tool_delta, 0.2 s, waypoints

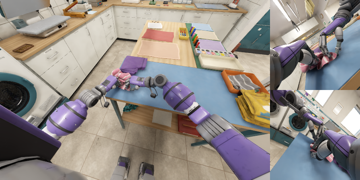R -36 480 372, -44 88 16, -82 -47 32, 15, tips 15 32 124, 21 63 126, 4 63 125, -13 64 121. L -106 462 393, 31 79 53, -40 61 -68, 0, tips 12 -43 125, 22 -48 125, 1 -50 127, -13 -47 122. Base. Camera 501, 0 80 60, 100 0 0

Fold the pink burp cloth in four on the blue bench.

R500501504505500500492t500503501i500494500m500495500r500495500 L500500500500500500501t505470487i497516492m503511494 B500500500
